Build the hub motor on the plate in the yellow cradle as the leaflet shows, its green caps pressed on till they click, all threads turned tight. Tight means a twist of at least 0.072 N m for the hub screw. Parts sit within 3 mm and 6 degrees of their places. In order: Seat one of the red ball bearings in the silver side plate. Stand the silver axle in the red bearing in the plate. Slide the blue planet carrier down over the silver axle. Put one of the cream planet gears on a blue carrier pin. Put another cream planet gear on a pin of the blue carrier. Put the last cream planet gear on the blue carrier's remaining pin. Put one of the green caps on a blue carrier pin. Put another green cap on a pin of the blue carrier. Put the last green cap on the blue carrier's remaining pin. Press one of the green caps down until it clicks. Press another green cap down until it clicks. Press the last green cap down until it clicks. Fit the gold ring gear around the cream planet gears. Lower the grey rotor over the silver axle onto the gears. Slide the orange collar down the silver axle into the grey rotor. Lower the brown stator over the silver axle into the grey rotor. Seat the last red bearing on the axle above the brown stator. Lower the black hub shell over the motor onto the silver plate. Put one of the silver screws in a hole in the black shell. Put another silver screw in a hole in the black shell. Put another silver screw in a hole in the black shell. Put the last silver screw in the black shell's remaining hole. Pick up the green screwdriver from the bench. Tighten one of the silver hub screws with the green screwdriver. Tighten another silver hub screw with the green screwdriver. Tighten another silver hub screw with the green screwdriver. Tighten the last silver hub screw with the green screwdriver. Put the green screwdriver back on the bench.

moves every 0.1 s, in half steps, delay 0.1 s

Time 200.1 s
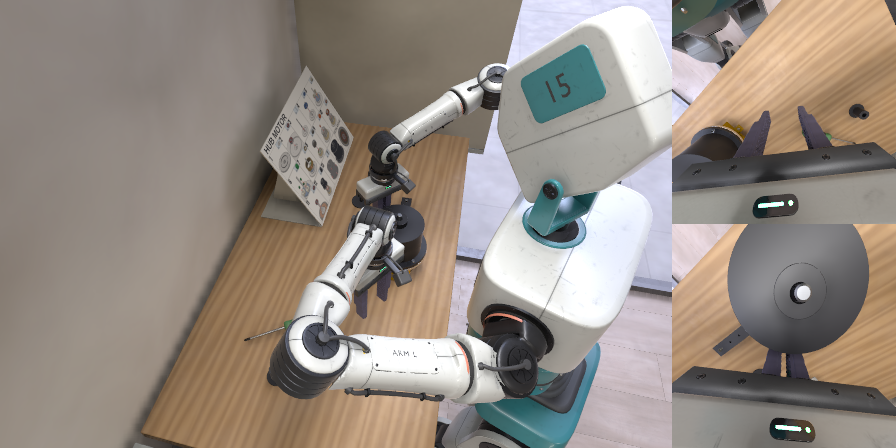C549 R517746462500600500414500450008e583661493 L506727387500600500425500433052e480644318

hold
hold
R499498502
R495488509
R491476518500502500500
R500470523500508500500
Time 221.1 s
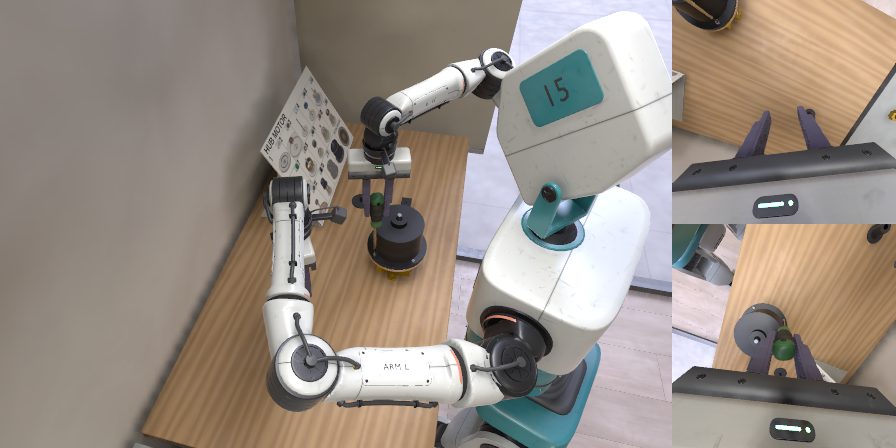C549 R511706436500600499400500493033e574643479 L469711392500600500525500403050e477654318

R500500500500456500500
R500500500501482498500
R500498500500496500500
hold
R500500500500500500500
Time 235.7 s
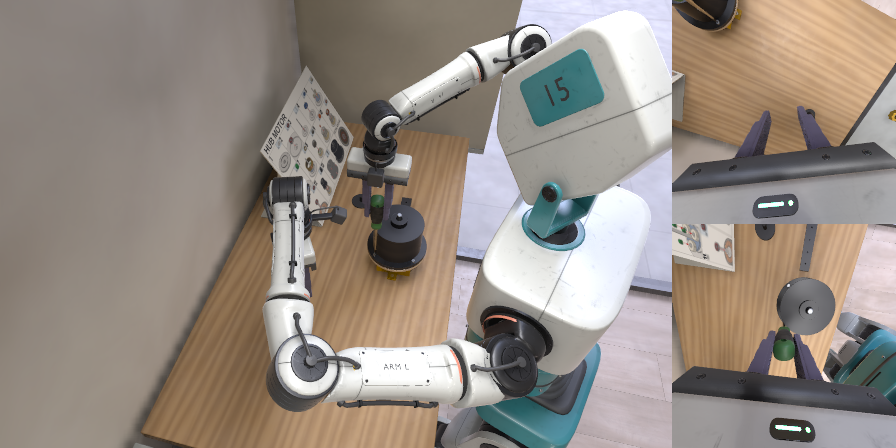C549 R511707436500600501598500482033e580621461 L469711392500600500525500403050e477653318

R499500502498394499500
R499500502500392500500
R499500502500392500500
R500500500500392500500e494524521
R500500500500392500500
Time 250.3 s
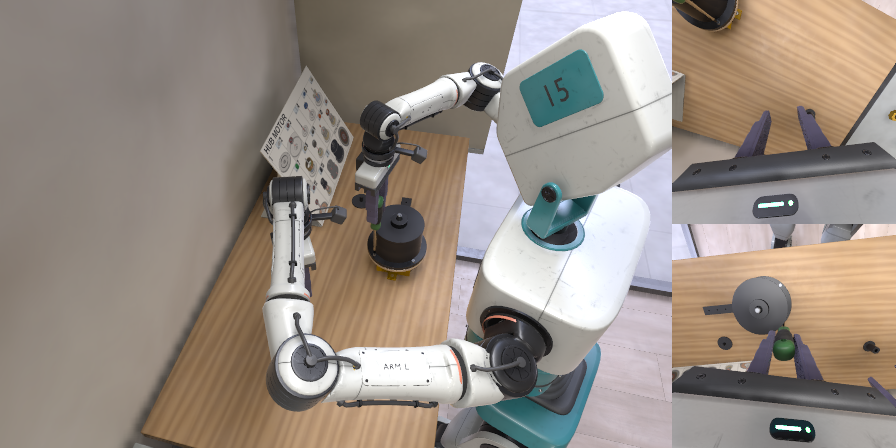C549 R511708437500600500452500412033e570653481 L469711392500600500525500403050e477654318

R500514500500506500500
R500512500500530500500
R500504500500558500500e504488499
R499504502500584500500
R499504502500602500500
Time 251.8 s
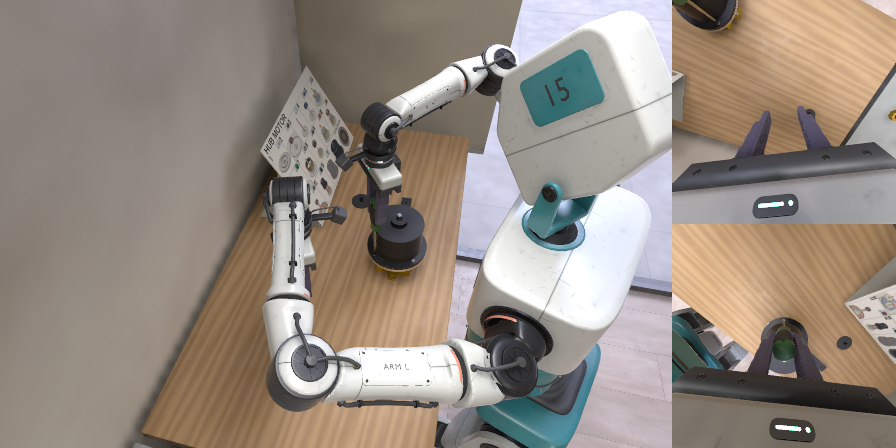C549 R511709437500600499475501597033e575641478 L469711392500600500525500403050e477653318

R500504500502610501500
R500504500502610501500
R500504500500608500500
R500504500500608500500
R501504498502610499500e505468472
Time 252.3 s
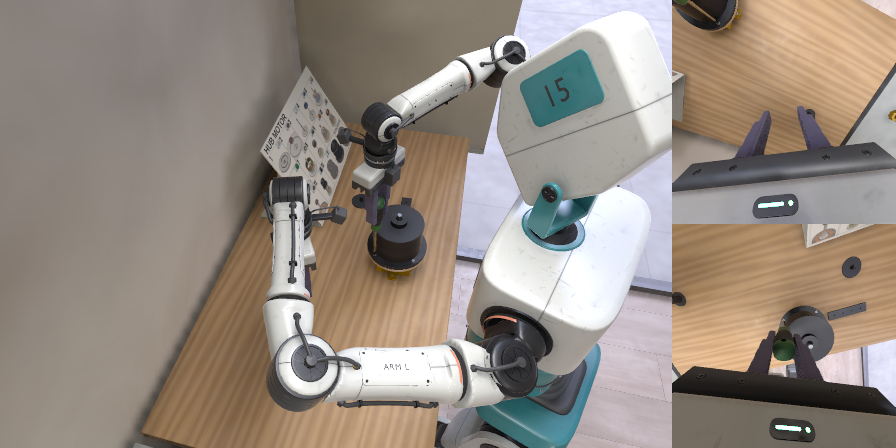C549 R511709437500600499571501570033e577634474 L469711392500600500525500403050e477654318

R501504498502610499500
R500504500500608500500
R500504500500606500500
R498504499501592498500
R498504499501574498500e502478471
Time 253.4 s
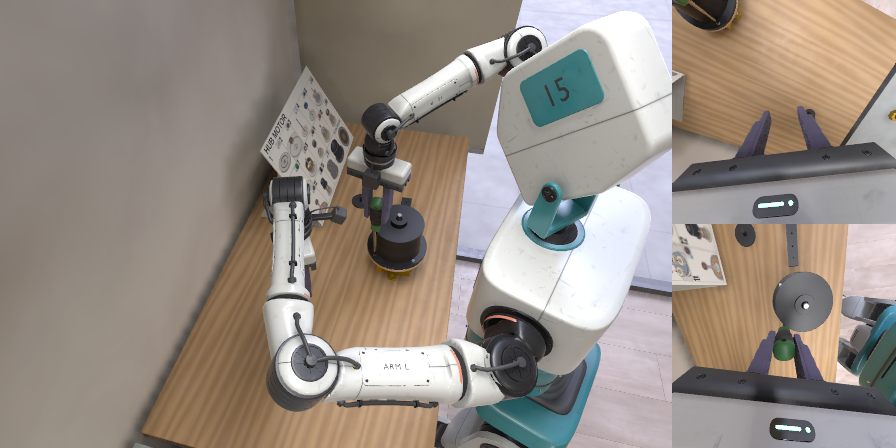C549 R511709436500600500587500452033e579623463 L469711392500600500525500403050e477654318

R500488500500470500500
R500494500500440500500
R502500501500416500500
R500500500500400500500
R500500500502394501500
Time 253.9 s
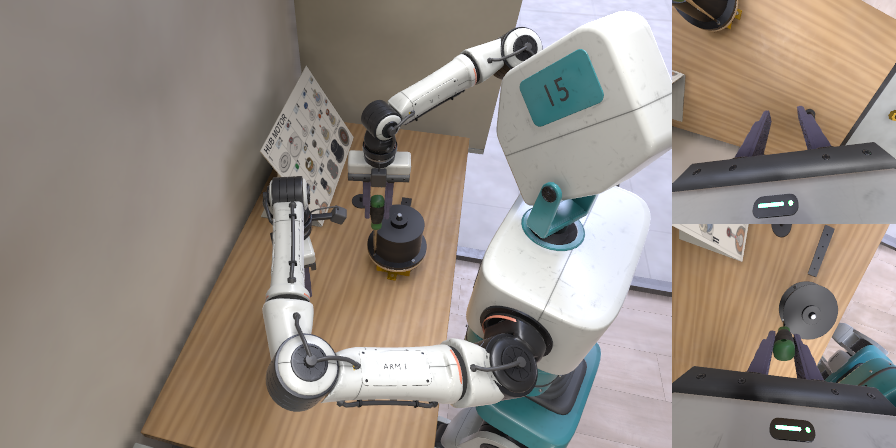C549 R511708436500600500600500501033e579626467 L469711392500600500525500403050e477654318

R499500502502392501500
R501500502500392500500e494526521
R499500502500392500500
R500500500500392500500
R500500500500392500500
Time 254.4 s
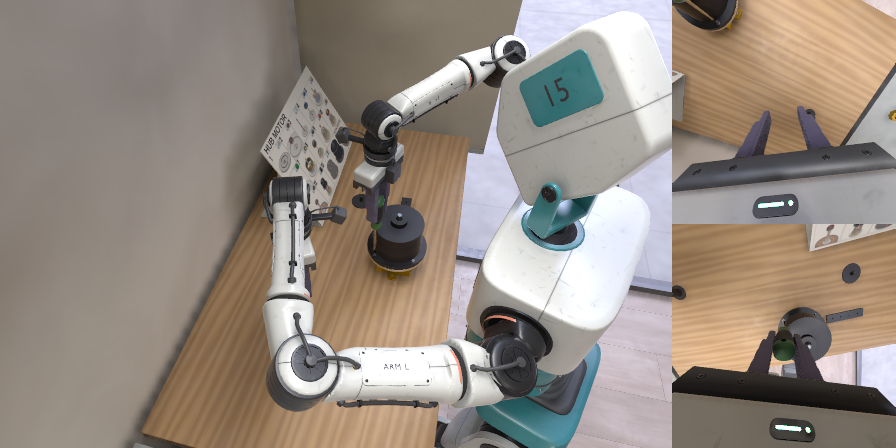C549 R511708437500600500550500587033e577633473 L469711392500600500525500403050e477654318

R500500500500392500500
R500500500500392500500e492522512
R499500502500392500500
R498500501500392500500
R498500499501392498500
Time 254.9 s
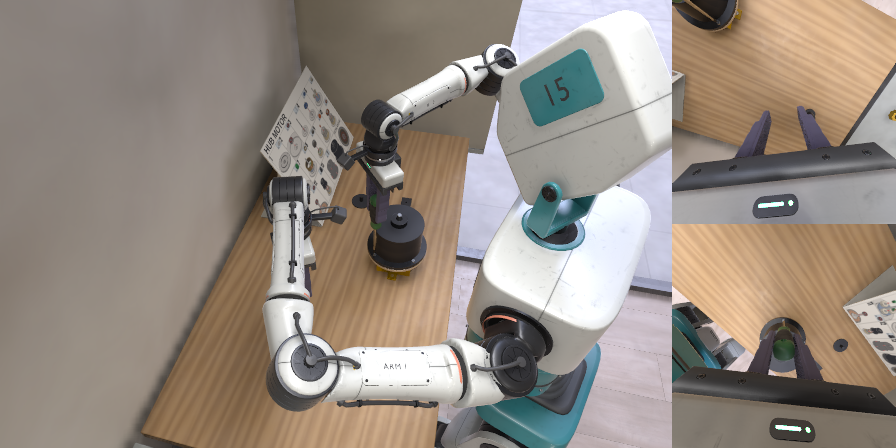C549 R511708437500600500451500587033e575641478 L469711392500600500525500403050e477653318

R498500499501390498500e491518504
R499500498500390500500
R501500498500392500500
R500500500500392500500
R498500499500392500500
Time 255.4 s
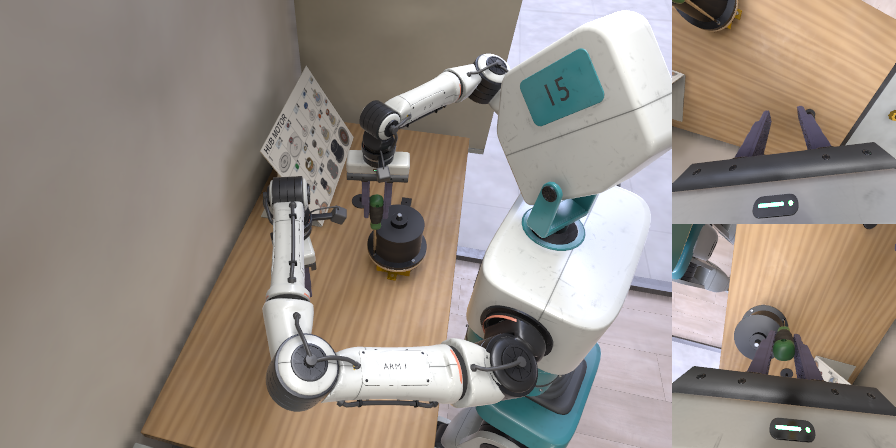C549 R511708437500600500400500501033e572647480 L469711392500600500525500403050e477653318

R498500499500392500500e495516503
R501500498500394500500
R501498498500408500500
R501500498502426501500
R500500500502458501500
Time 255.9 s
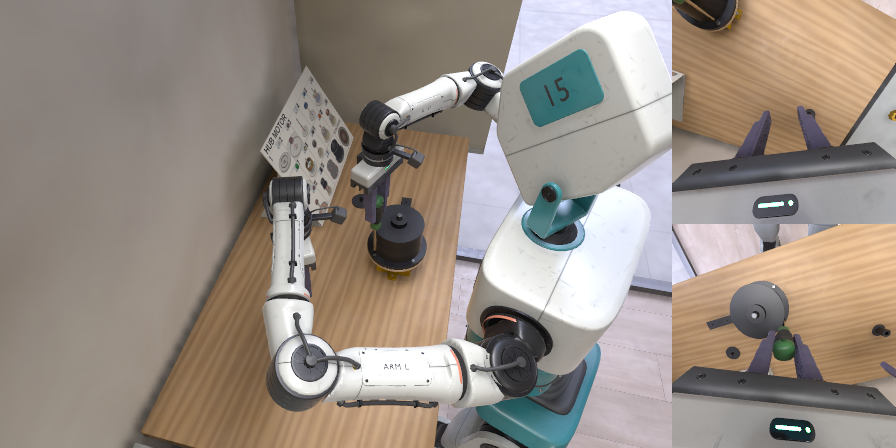C549 R511708437500600500441500419033e570652481 L469711392500600500525500403050e477654318

hold
hold
R500508500498500499500
R500514500498504499500
R500512500500530500500
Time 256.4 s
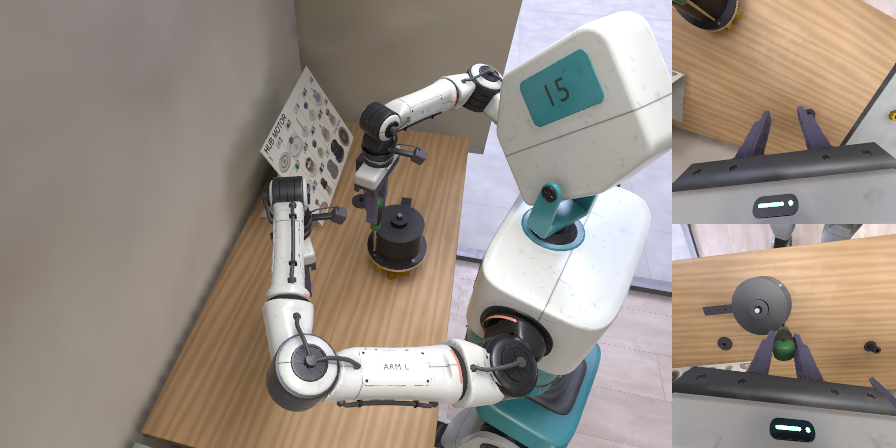C549 R511709437500600500451500413033e570654481 L469711392500600500525500403050e477654318

R500504500500560500500
R500504500500584500500e507482498
R499504502500602500500
R499504502500608500500
R499504502500610500500
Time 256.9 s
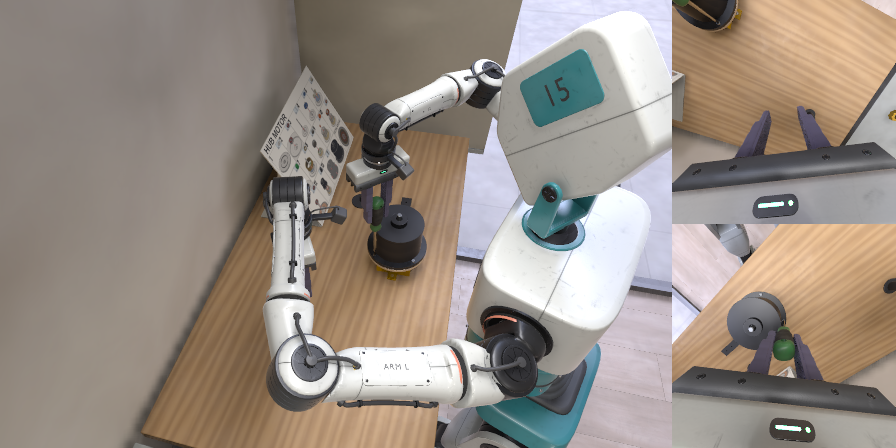C549 R511709437500600500406500466033e571651481 L469711392500600500525500403050e477654318

R499504502500610500500
R500504500500610500500e508476494
R502504501502610501500
R502504501502610501500
R501504502500608500500
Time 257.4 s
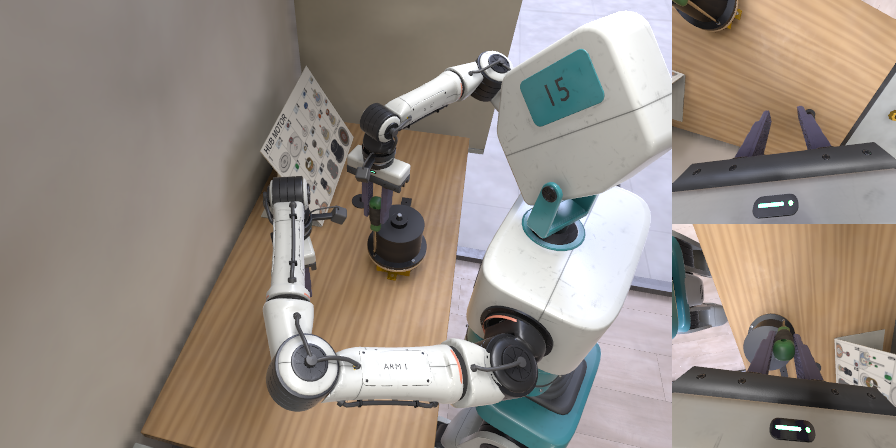C549 R511710437500600500423500564033e573645479 L469711392500600500525500403050e477653318

R501504502500608500500e509474490
R500504500500610500500
R501504498502610501500
R501504498502608501500
R500504500500608500500
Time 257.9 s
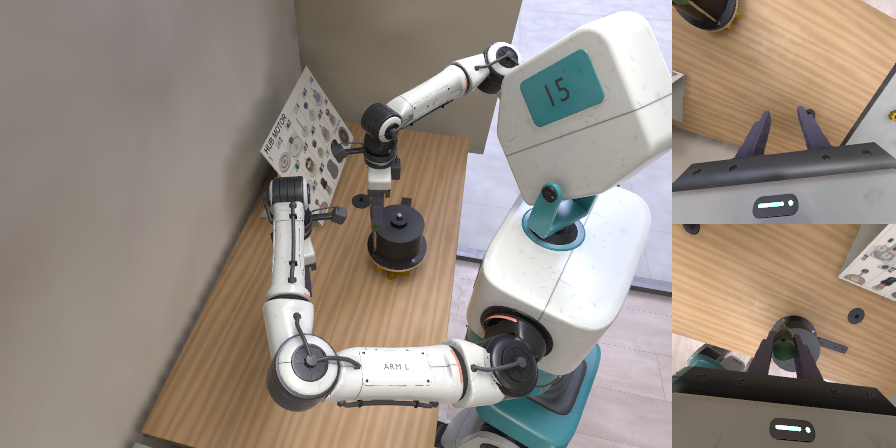C549 R511710437500600500517500599033e575639477 L469711392500600500525500403050e477654318

R500504500500610500500e507470481
R500504500500610500500
R501504498500610500500
R501504498501610498500
R498504499501608498500e504468470
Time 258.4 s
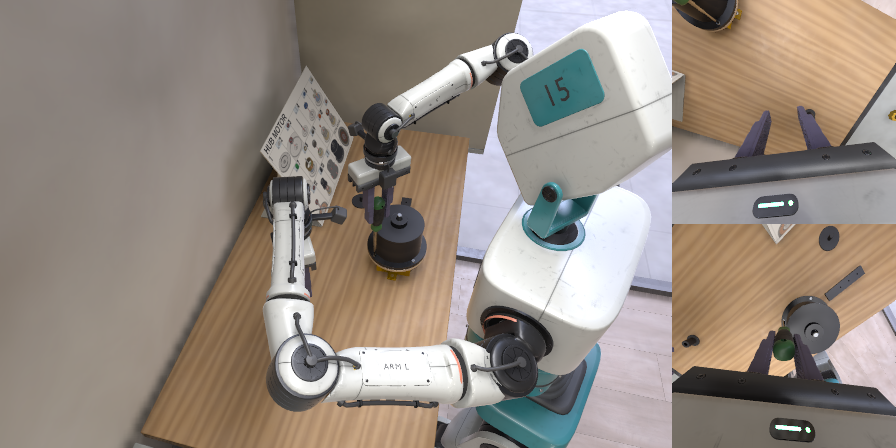C549 R511710437500600500594501535033e577632472 L469711392500600500525500403050e477653318

R500504500500606500500
R501504498500594500500
R498504499500574500500
R498504499501542498500
hold
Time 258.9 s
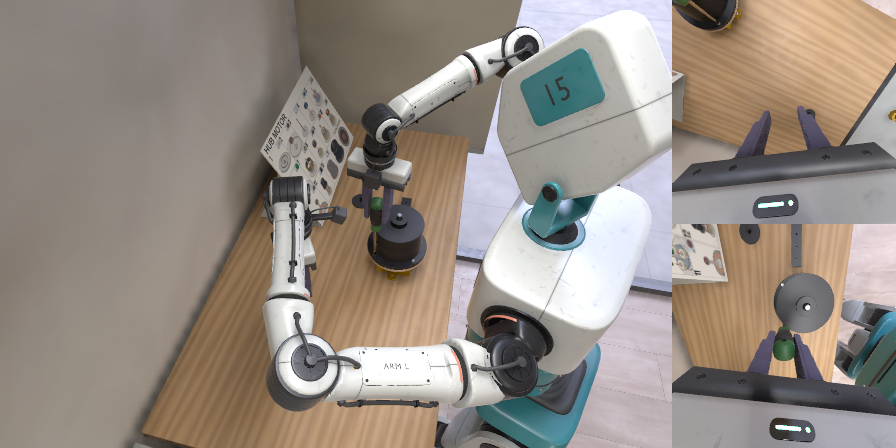C549 R511710436500600500588500453033e579624465 L469711392500600500525500403050e477653318

hold
hold
R502496501
R502488501500494500500
R502488501500468500500
R500494500500440500500
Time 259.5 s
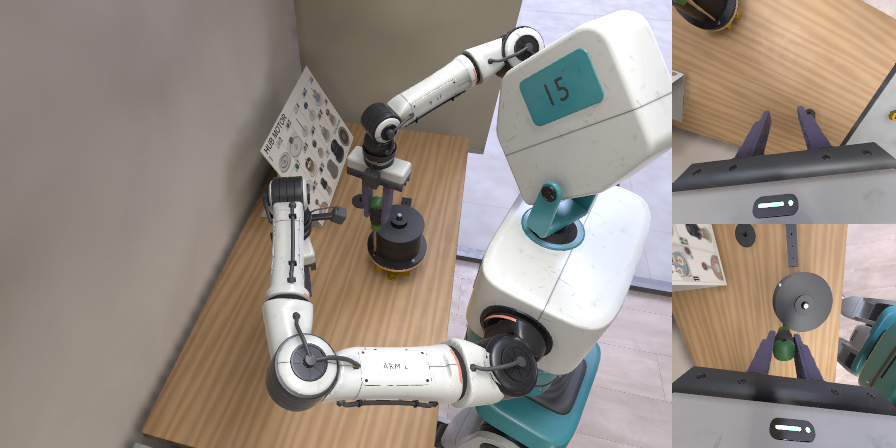C549 R511709436500600500588500453033e579624465 L469711392500600500525500403050e477653318

R500500500500416500500
R499500502500400500500
R500500500500394500500
R500500500500392500500
R499500502500392500500e495524519
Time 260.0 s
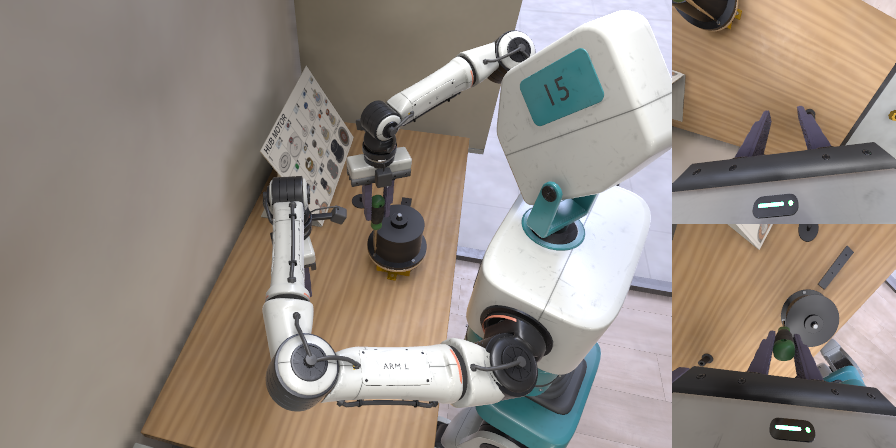C549 R511708437500600500595500531033e577630471 L469711392500600500525500403050e477653318

R501500502500392500500
R500500500500392500500
R500500500500392500500
R499500502500392500500
R499500502500392500500e495522511
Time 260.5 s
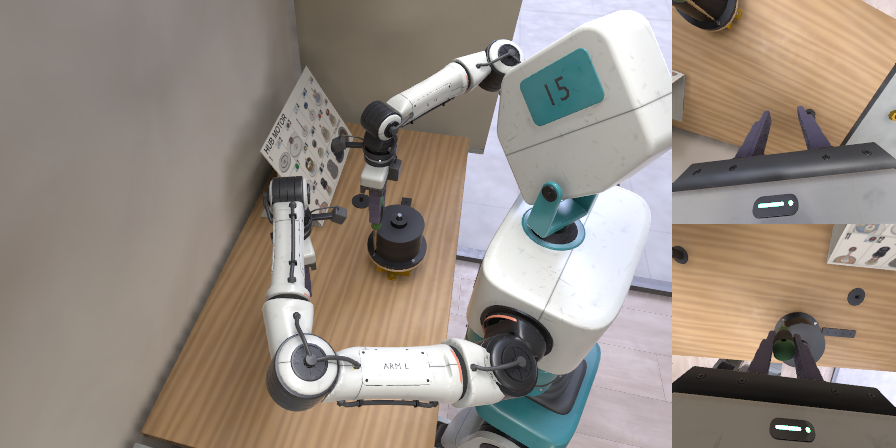C549 R511708437500600500521500598033e575638476 L469711392500600500525500403050e477653318

R498500499500390500500
R498500499500390500500
R498500499500392500500
R500500500500392500500e494518507
R500500500500392500500
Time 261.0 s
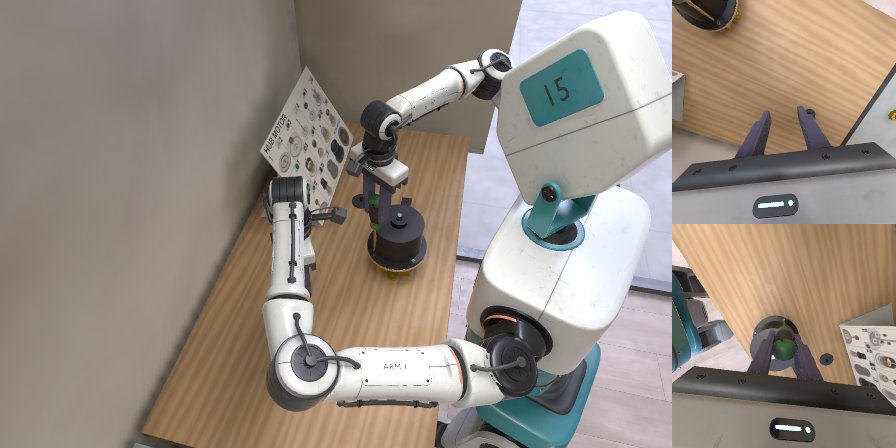C549 R511708437500600500426500567033e573645479 L469711392500600500525500403050e477653318

R498500499500392500500
R498500499501392498500
R499500498500392500500
R501500498500392500500e495514503
R501500498500394500500
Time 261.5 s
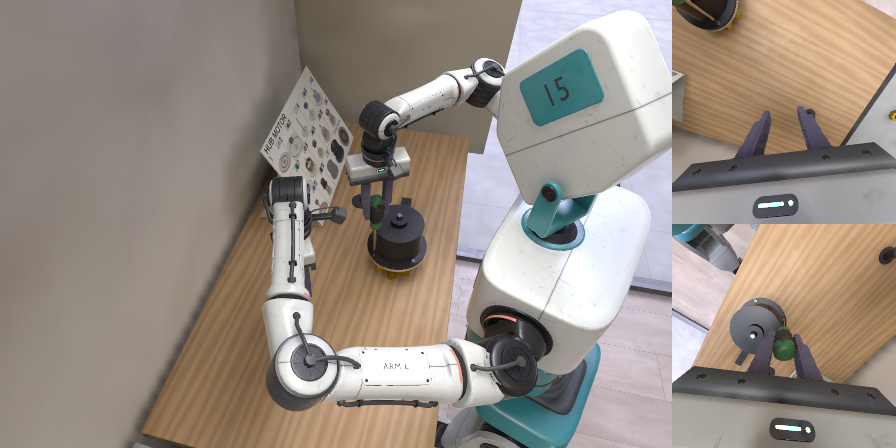C549 R511708437500600500405500470033e571651481 L469711392500600500525500403050e477653318

R501500498500406500500
R500500500502426501500
R500498500502460501500
R501498498500486500500
R500500500
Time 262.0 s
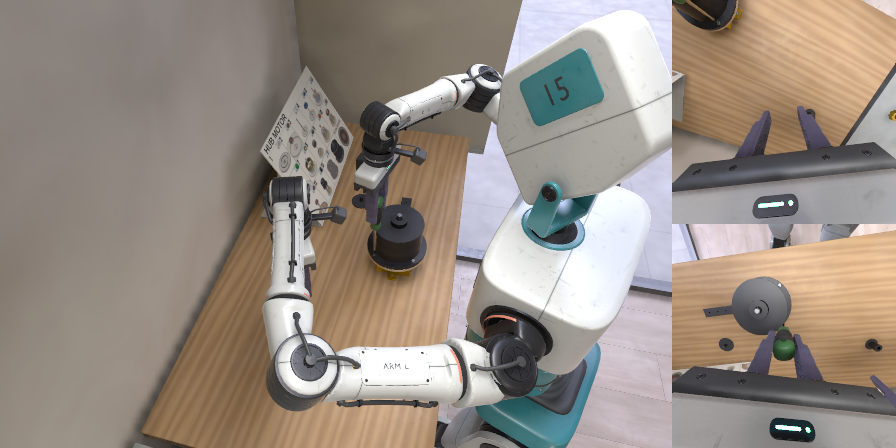C549 R511708437500600500450500413033e570654481 L469711392500600500525500403050e477653318

hold
hold
hold
R500508500
R500514500500504500500
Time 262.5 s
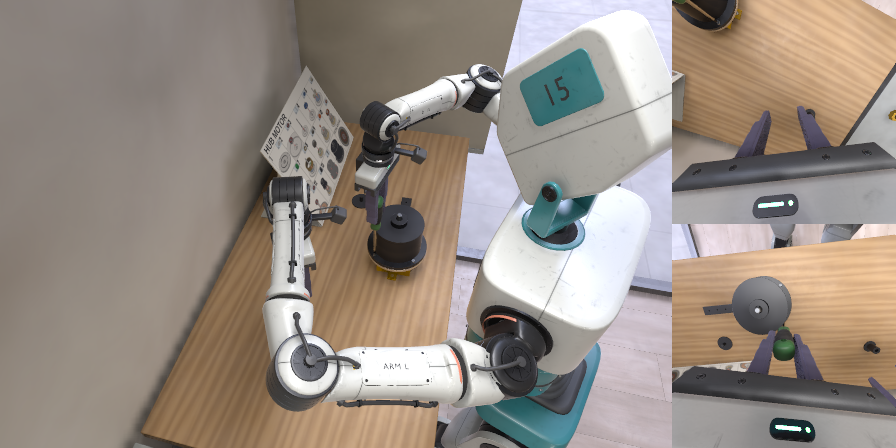C549 R511708437500600500452500412033e570654481 L469711392500600500525500403050e477653318

R500510500500528500500
R500504500500554500500
R499504502500578500500e506488500
R499504502500594500500
R499504502500600500500
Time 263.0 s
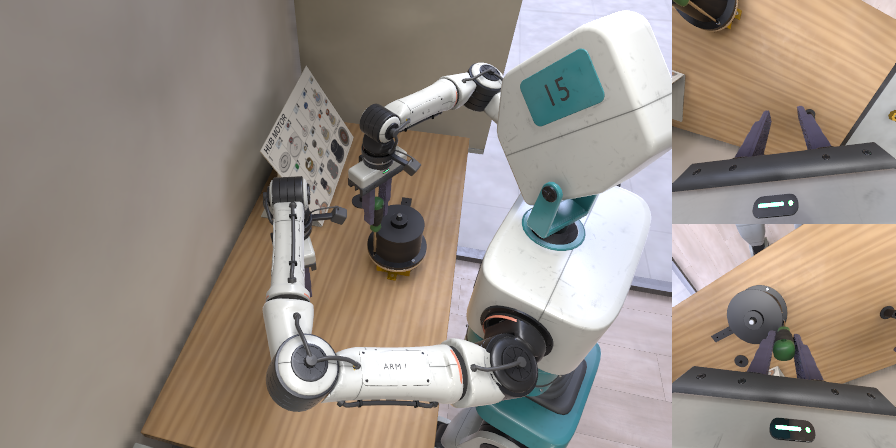C549 R511710437500600500417500444033e570653481 L469711392500600500525500403050e477653318

R500504500500600500500e507480496
R500504500500600500500
R500504500500600500500
R500504500500600500500
R502504501500600500500
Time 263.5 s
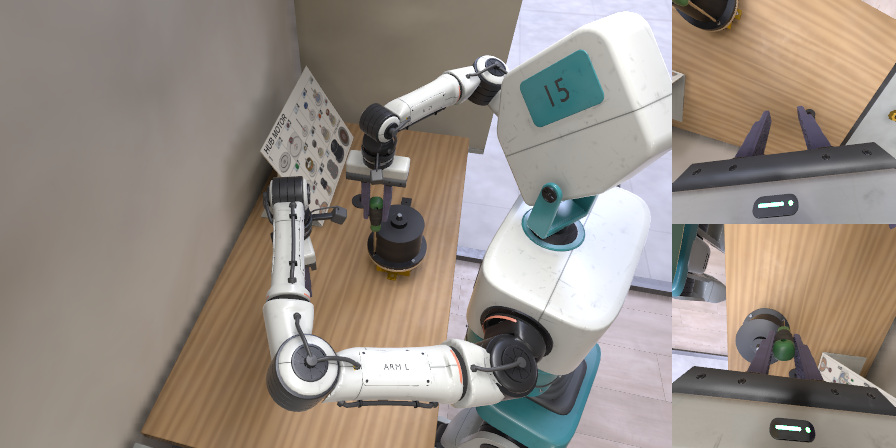C549 R511710437500600500406500535033e572648480 L469711392500600500525500403050e477654318

R502504501500600500500e510476494
R502504501500600500500
R500504500502600501500
R500504500502600501500
R500504500500600500500
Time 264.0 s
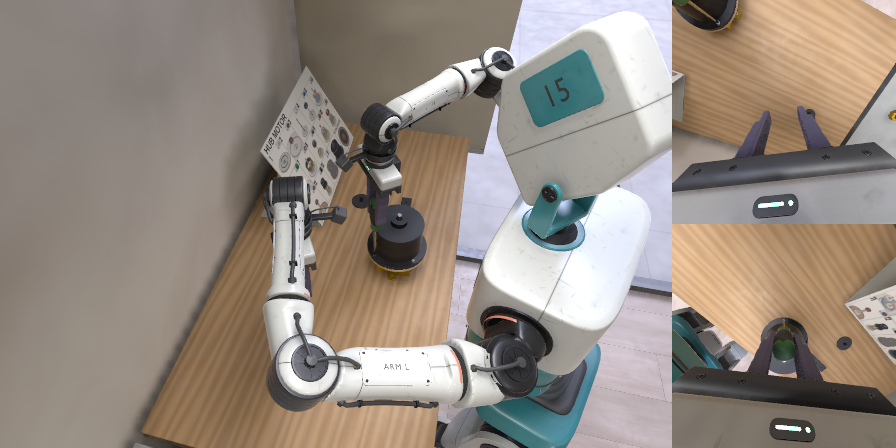C549 R511710437500600500474500597033e574643478 L469711392500600500525500403050e477654318

R500504500500600500500
R500504500502600501500e506472485
R501504498502600501500
R500504500500600500500
R500504500500600500500
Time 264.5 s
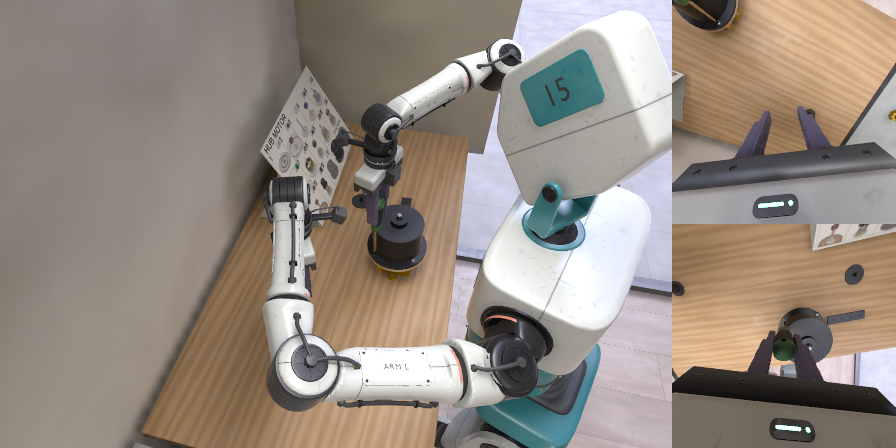C549 R511710437500600500564500577033e576637475 L469711392500600500525500403050e477653318

R500504500500600500500e506470477
R501504498502596499500
R499504498502582499500
R500504500500566500500
R500504500500552500500
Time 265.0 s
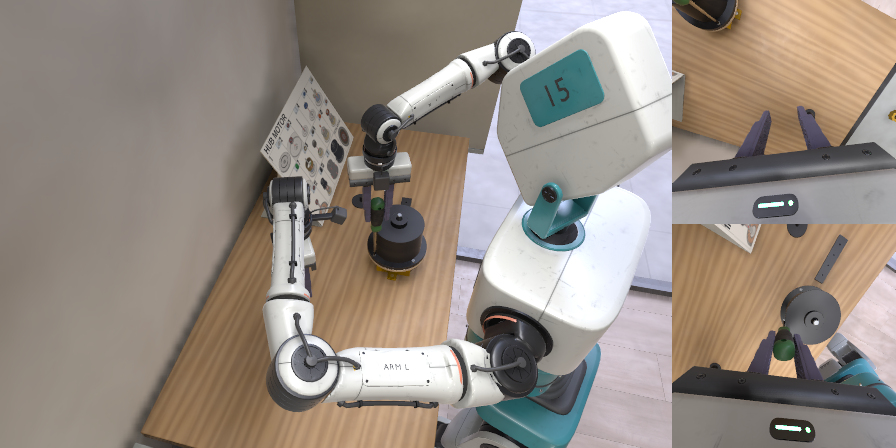C549 R511710436500600500600500508033e577630470 L469711391500600500525500403050e477654318

R500504500500538500500
R500504500500522500500
hold
hold
R498488499
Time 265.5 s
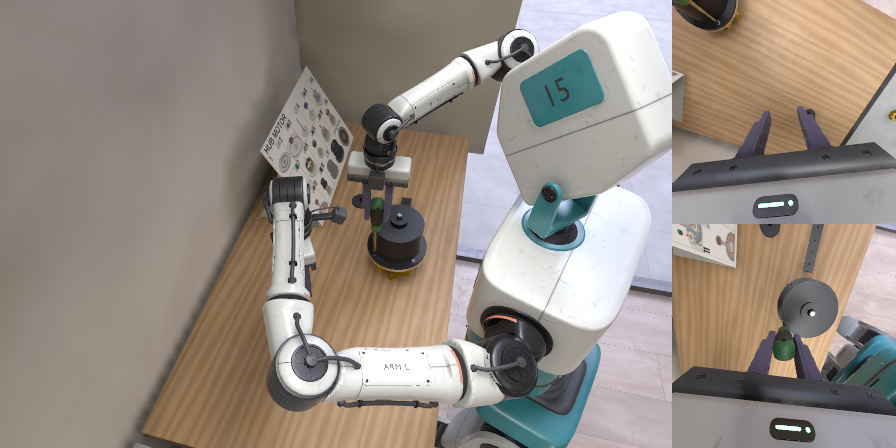C549 R511710436500600500598500479033e578628468 L469711392500600500525500403050e477654318

R494472500501498498500
R481466507500492500500
R477482516500486500500
R479496540500476500500
R486500558500468500500
